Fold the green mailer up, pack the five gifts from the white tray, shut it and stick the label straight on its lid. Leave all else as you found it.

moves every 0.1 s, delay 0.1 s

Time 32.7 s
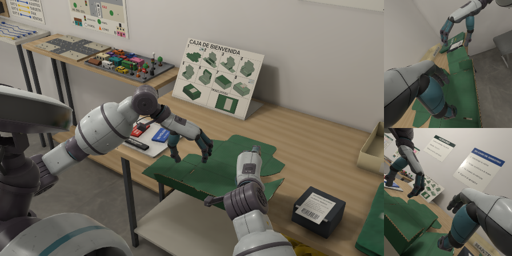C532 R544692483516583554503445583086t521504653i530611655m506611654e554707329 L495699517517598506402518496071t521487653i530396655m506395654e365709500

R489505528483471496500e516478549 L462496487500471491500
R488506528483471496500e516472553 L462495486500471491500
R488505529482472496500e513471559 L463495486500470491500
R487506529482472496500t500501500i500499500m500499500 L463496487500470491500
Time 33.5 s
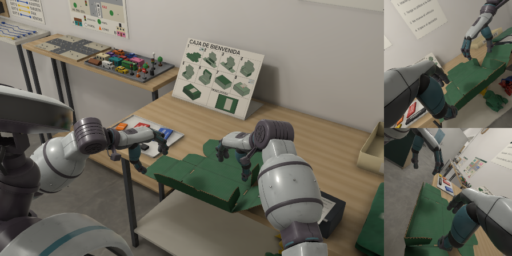C532 R534698503498599515434487574085t521505653i530611655m506611654e560688378 L466695508530592525441538429072t521488653i530396655m506395654e343728478

R490523520489483497500 L487513493500489498500
R492526517492488498500 L496506498
R496520510496494498500
L501501500
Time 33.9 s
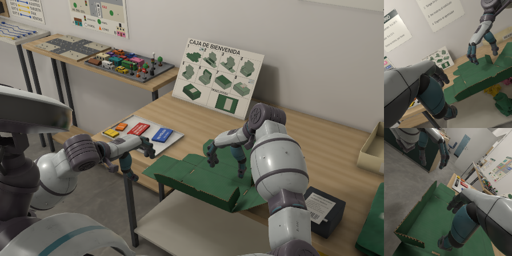C532 R531708511499600500419499559085t521505653i530610655m506611654e554685393 L461698506530591529453540422072t521488653i530396655m506395654e342731473

R501500499500500500500 L500500499500500501500
hold
hold
hold
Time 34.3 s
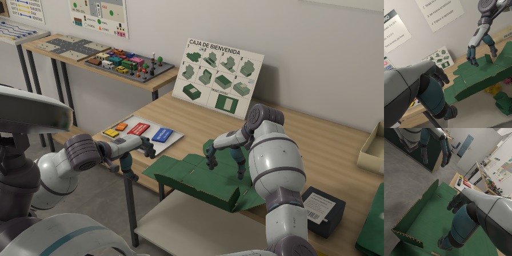C532 R531708511500600500419499558085t521505653i530610655m506611654e554685393 L461698506529591529452540422072t521488653i530396655m506395654e342731473

hold
hold
R500499499 L499501500
hold
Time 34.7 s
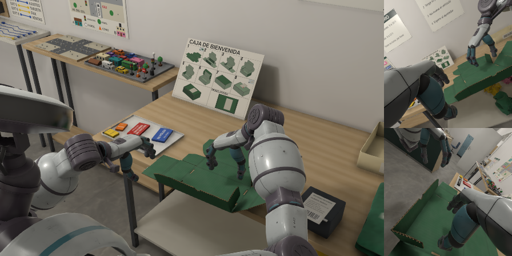C532 R531708511500600500419500558085t521505653i530610655m506611654e554685392 L461699506529591529452540422072t521488653i530396655m506395654e342731473

hold
hold
R498520502500500499500 L499515498499500500500
R496539504 L497530496
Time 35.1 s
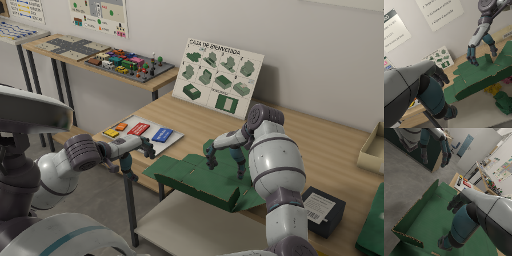C532 R530714511500600500419500558085t521505653i530610655m506611654e554686392 L461703506528592528452539421072t521488653i530396655m506395654e341731472

R496544504 L496539495499500501500
R498532503 L497537497499500501500
R499525501 L499535499500500500500
R500521500e498505497 L501534501502500498500
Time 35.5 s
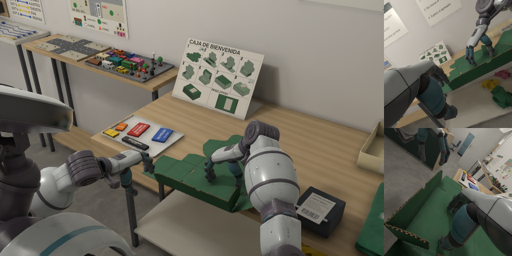C532 R529725512500600500419500558084t521505653i530610655m506610654e551693392 L459716505527592527452538421072t521488653i530396655m506395654e332735462

R500515500 L502533503503500498500
R500515500 L502531505503500498500e485503481
Rm500501501 L502521505e491502489
Rt501501501 L502509503e496501496
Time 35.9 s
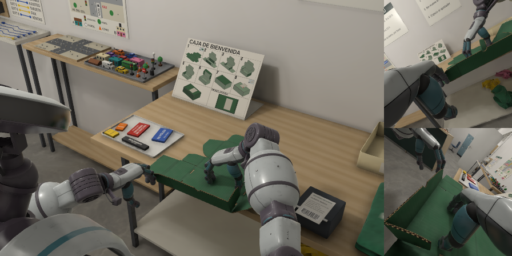C532 R529725512500600501419499558085t521505653i530610654m506610654e551692391 L460728506530590531453542423072t521488653i530396655m506395654e326736455

Ri500501500
hold
Rm500502501
hold
Ri500502501 L502501502
L502502503
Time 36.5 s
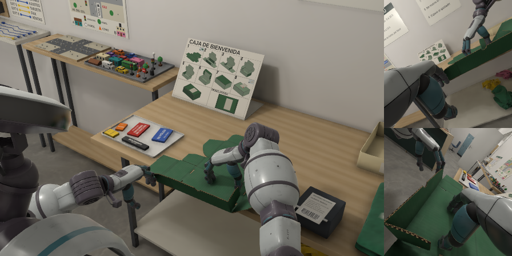C532 R529725512500600501419499558084t521505653i530610654m506610654e551692391 L460728506530590531453542423072t521488653i530396655m506395654e326736454

Rm500503501 L502502503
Ri500502500
hold
hold
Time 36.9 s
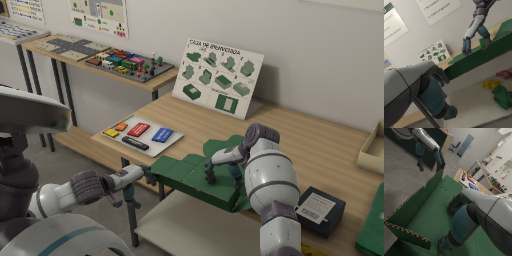C532 R529725512500600501419499558084t521506653i530610655m506610655e551692391 L460728506530590531453542423072t521488653i530396655m506395654e326736455

L508499512499500500500t500497500i500503500m500503500
L515496523498500500500t500496500m500501500
L520493528496500499500t500488500i500508500m500504500
Rt501501500i500503499 L522492526494500499500t501484498i500510499m500505499e526497525
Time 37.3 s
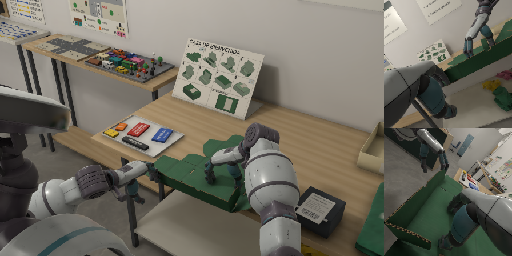C532 R529725512500600501419499558084t521505653i530610655m506610655e551692391 L465726513530591528453540421064t522483653i530400655m506397654e333736460

L524490521493501500500t501478497i500514499m500509499
Rm501503500 L527489517492501501500t501481497i500512499m500510499
Rt501501500 L530489511490501503500t501484497i500511498m500510499
L532489505490502505500t501489498i500509498m500510499
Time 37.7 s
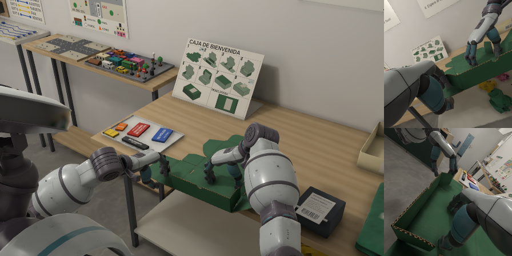C532 R529725512500600501419499558085t521505653i530611654m506610654e551692391 L476721519529594517452530418027t523460650i529417653m506409653e348735470

Rm500503501 L531489499491502508500t500490498i500508498m500509499
L529492493493502510500i500506500m500507500
Ri499502501 L526494487494501511500t500493499i500506500m500506500
Rm500503502 L522497483495501511500t503491498i500507499m500507499
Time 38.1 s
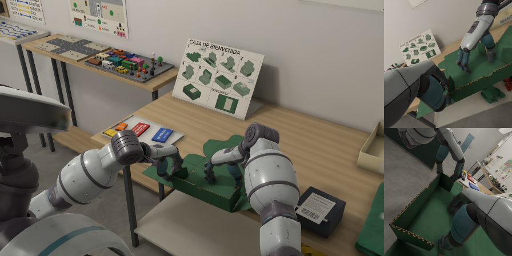C532 R529725512500600501419499558084t521505653i530609654m506610654e551692391 L486718515516598506447514416010t516452648i529426652m506418653e368732478

L518498481498501509500t507489497i500508498m500507499
L513500482501500507500t508488497i500508498m500506499
Rt503503501i499508500 L508504485504500503500t508488497m500505500e507499501
Rt504504501i499508499 L505506487506500500500i500505499m500504500
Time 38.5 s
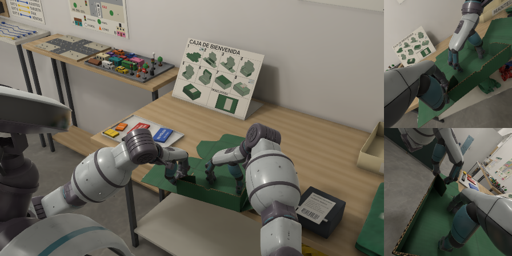C532 R530725512499600502418498558085t519503653i530608655m507609655e551692391 L490718508507599509445511417000t515446648i529433651m506427652e376730480

Ri499508499m498505500 L503506492505500499500t508490498i500506499m500504500
Ri500508499m498506500 Li500507498m500503499
Rt504504501m498505501 Lt508490498i500508498m500504500
Rt502506501i501497501m499502501 L504504500t508491498i500506498
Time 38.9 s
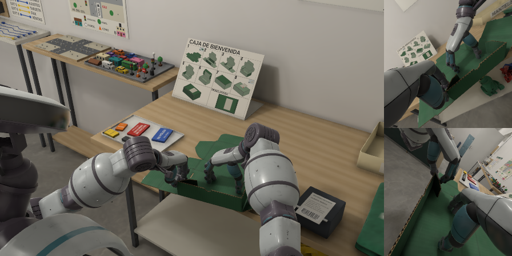C532 R529725512500600502418499558088t520502653i529613654m506608654e551692391 L490718507509599512445515418000t515445648i529435651m506429652e374731479

Rt502509501i501494501m500500501 L503503502498499501500t508494499i500504499m500502500
Rt502510500i501493500m500499500 L502501504497499500500t506496499i500503499
Rt502513500i501492500m500499500 L501500506497500500500t502499500i500501500m500500499
Rt502514500 L500499506497500500500t499499500i500501500
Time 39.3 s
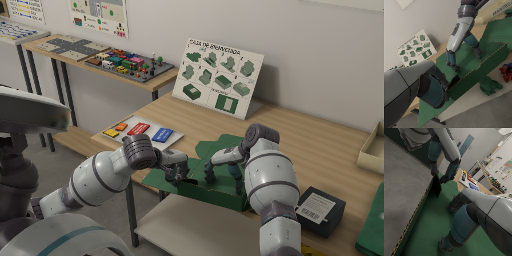C532 R529725512500600501418499558087t520502653i529613654m507608654e551692391 L490718507509599509445512417000t516445649i529434652m506430652e374731480

Rt502512501 L499498507t499500500i500500499m500499500
Rt502509501i500493501m499501501 L498497508498499499500t499499499i500501499m500501500
Rt502506501i500494501 L495497509499499498500t501503500i500498500m500499500
Rt502505501i500495501m499502501 L492497510500500496500t503508502i500494502m500497501
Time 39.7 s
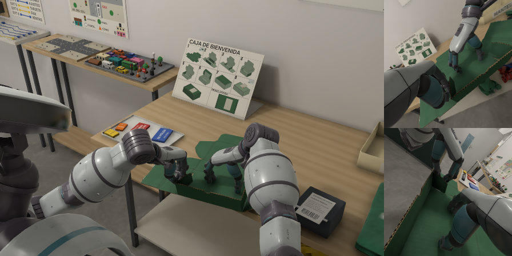C532 R529725512500600501419499558085t520505653i529612655m506608654e551692391 L488716510511599506446511417000t515447649i529434651m506429652e374730480

Rt502503500i500496500 L489498511502500495500t505514504i500489503m500492502
L486498512504499494500t504510503i500492502m500495501
Rt502502500 L484496510506499493500t503510502i500492501m500494501
Ri500497500 L482496508507499493500t502504501i500497500m500498500
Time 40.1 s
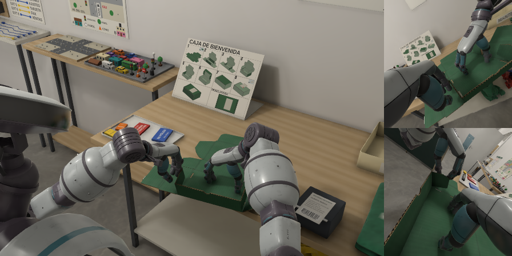C532 R529725512500600501418499558085t520504653i529612654m506607654e551692391 L483714514519598512448520417015t520458652i529424654m506422654e364732479

L481496506508499494500t501507501i500494501m500495501
Rt502502501m499503501 L481496505508499495500t501508501i500492501m500493501e467500492
L488499503505499497500t501511500i500489500m500490500e478499495
Ri501498501 Lt501512500i500489500m500489500
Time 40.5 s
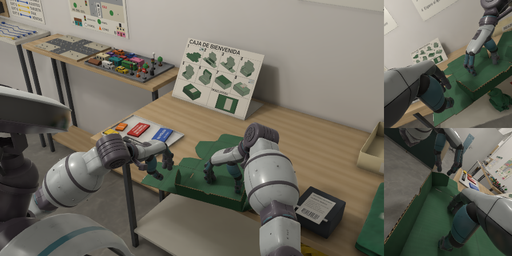C532 R529725512500600501418499558085t520504653i529612654m506607654e551692391 L476712516526594522451532419033t521468653i530415655m506415655e352732476

Rt502502500 L502502502500500500500t500512500i500489500m500489500
Lt500512500i500489500m500489500
Li500493500m500493500
R501510499498502499500t502504500i500496500m500501500 L500500505501506499500t500499500i500502500m500502500
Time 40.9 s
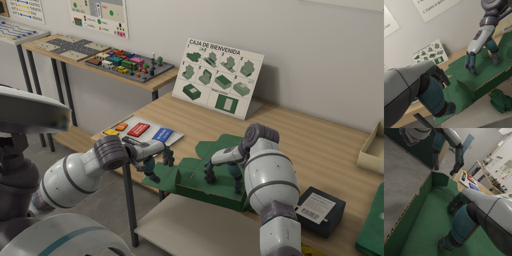C532 R529725512500600501419499558085t520505653i530612655m506608654e551692391 L476712516526594522451532419060t521481653i530402655m506401655e352732476

R500500498499505499500 L500495511503518498500t500500501i500501500m500501500
R497493497499511499500t502506500i500494500m500498500 L498491515504527496500t500502500i500498500m500498500
R493491495500521500500t501509500i500492500m500496500 L497488516504531495500t500505500i500495500m500495500
R491492493501529500500t500512500i500491500m500493500 L497487514504532494500t500502500i500498500m500499500
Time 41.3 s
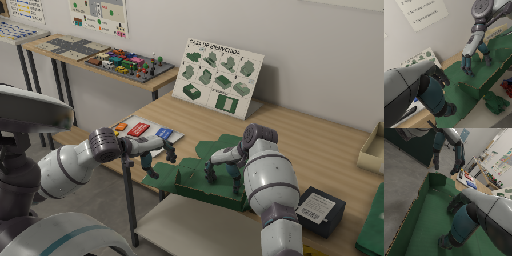C532 R528723511500600500429500571075t522511653i530607655m506607654e553693387 L477709521536592516429538441062t521483653i530401655m506401655e337722482

R490497491501531500500t500499500i500499500m500499500 L497487515504531494500t500503500i500497500m500497500
R491498492501531501500t500497500i501500500m500499500 L498488516504530494500m500498500
R491499493501531501500i500502500 L499490518504528494500t500503500i500497500m500497500
R491499493502530500500t500501500i500498500m500498500 L501491520503527495500t500501500i500499500m500499500e497474519
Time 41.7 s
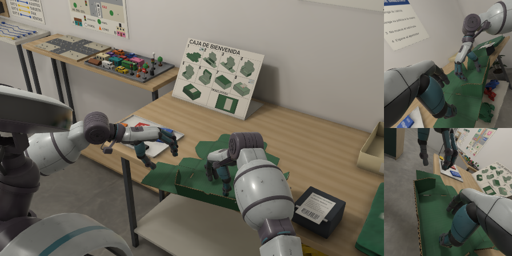C532 R524722508500600500468500595071t522512653i530604655m506604654e554698377 L476703527546588505414546479067t521486653i530398655m506398655e325704492

R490500493502530500500t500503500m500499500 L503491522503526495500t500502500i500498500m500498500e514489516
R491503493501527500500t500507500i500496500m500498500 L506492524503524495500
R495510496500518500500t500501500i500499500m499500500 L510495527502521496500t500502500
R498515499500508500500m500499500 L514498530502517497500m500499500
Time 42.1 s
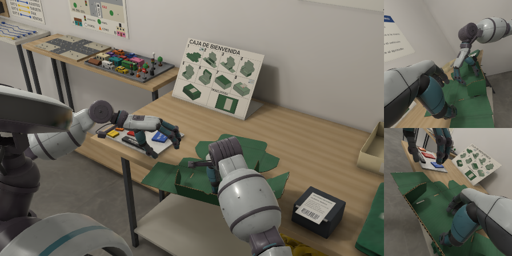C532 R521723506500600502504498600064t522517653i530601655m506603654e552703374 L479700536551585492415552511071t521487653i530396655m506396655e334702498

R500512500 L521503536501511499500
L527508541500505500500
Rt500498500i500501500 L529512544
L528515543
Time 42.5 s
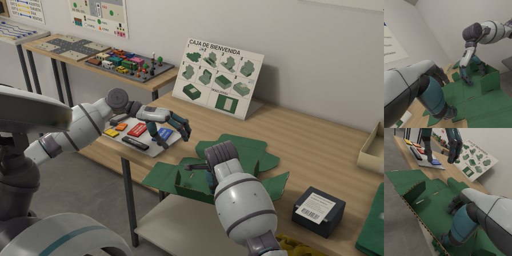C532 R521725506500600502506498600066t522515653i530601654m506602654e551704374 L489702552552584486418554520072t521488653i530396655m506396655e355703503

L524520533e535495508
L519525521
L512532509
Rt499497500i500502500 L507534500
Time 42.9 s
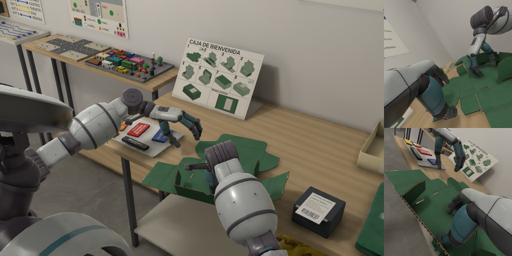C532 R521725506500600502506498600066t522515653i530601654m506602654e551704374 L498712561552584486418554520072t521488653i530396655m506396655e368703505

L503522498
Rt499497501 L501507500
Rt499497501
Rt499497501 L500501500
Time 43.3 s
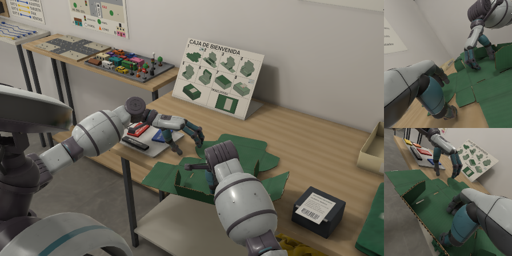C532 R521725506500600502506498600067t521515654i530602654m506602654e551704374 L498718561552585487418553519072t521488653i530396655m506396655e368705503

R500504499
Rt499497500
Ri500501501m499500501 L500500499
hold
hold
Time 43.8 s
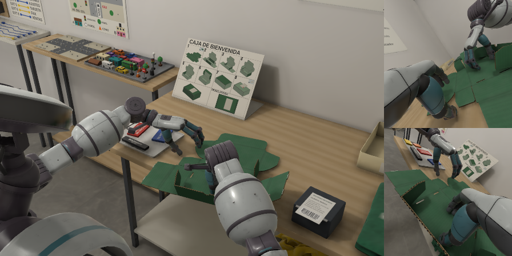C532 R521725506500600502506498600068t521514654i530602655m506602655e551704374 L498718560552585487418553519072t521488653i530396655m506396655e368705503

Rt500498500m500499500 L500501500
Rt501503499i500497499m500498499
Rt501506499i500496499
R502498503500498500500 L499491498500498500500
R504489507500495500500 L496477494499494500500
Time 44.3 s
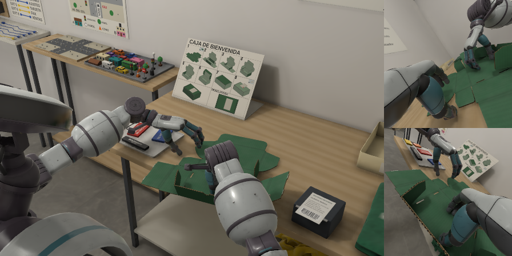C532 R521725505500600502506498600065t521515653i530601654m505601654e551704374 L498718560552585487418553519072t521488653i530396655m506396655e367705503

R507486509500489499500t500502500 L491475487498487501500t500498500i500501500m500501500
R507491506500482499500t500497500i500502500m500501500 L485484477497479502500t500494500i500504500m500502500e447499492
R508497504499477500500t499495500i500503500 L482492470496475502500t500497500i500503500m500503500e442502486
R509499504499476500500t500492500i500506500m500505500 L482494469495475501500t500497500m500502500e454511479
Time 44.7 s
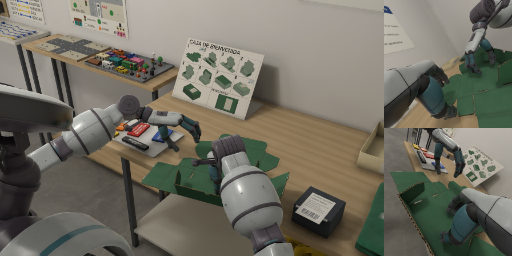C532 R523721508501600502486499599062t522518653i530600654m505601654e554699377 L494710554551586497414551498067t521485653i530398655m506397655e348705501

R509500504499476500500t500498500i500500501m500500501 L484495471495475500500t500501500e467516477
R509502504499476500500t500497500i500502500m500502500 L485496472495475501500e476519477
R509501504499476501500t500496500i500504500m500503500 L484495472496475501500t500496500i500503500m500502500e487523476
R509500504499476501500t500498500i500502500m500502500 L483495471496474502500t500498500i500502500
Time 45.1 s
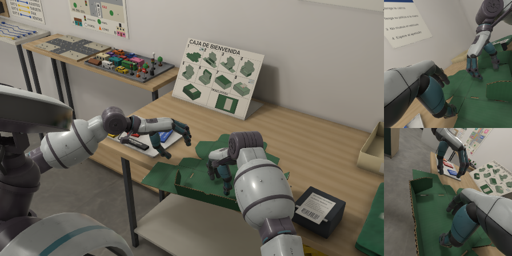C532 R527721510501600501453500588069t521513653i530603655m505603654e555694381 L486707543548587509420548464066t521485653i530399655m506398655e338712491

R509501503499473500500t500496500i500504500m500504500 L482495469495471503500m500501500
R510501504499471499500t500499500i500501500m500501500 L482494467494468503500t500493499i500505499m500503499
R510501505499471500500t500495500i500504500m500504500 L482495466495467503500t500499500i500502500m500502500
R510503504499474500500t500499500i500501500m500501500 L483499466495470503500m500501500
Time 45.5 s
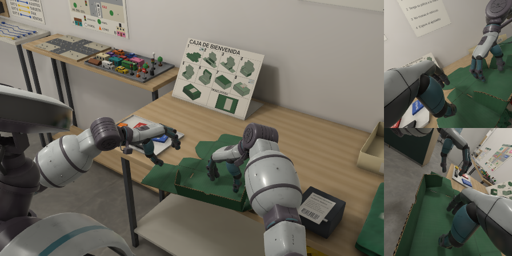C532 R532722511500600501419500559077t521509653i530607655m505607654e553690391 L477705528538590522446541427056t521479653i530404654m506402654e344727479

R507508503499481499500t500496500i500503500m500504500 L488506465495474503500t500496500i500503500m500503500
R504513502499489499500t500498500i500502500 L495514464496480504500t500499500i500502500m500502500
R501517501 L504525462498489504500t500498500m500501500
R501516500 L512531466498496503500t500501500e513515480
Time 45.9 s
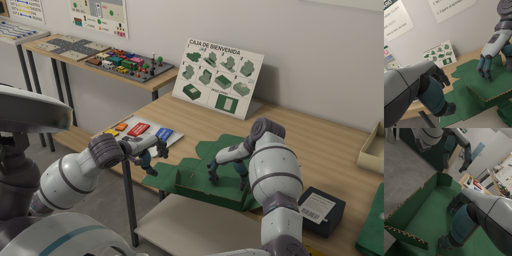C532 R533725512499600501409499542083t521506653i530610655m505610654e550688396 L473710514530592527468536412053t521478653i530406654m506404654e355737469

R500515500 L521527479496499503500e519510490
Ri500501500 L529517493493501504500t500496500i500503500m500502500
Rm501500501 L533509498492502506500t500498500i500502500
Rt501500501 L532503497492502507500t500496500i500505500m500505500
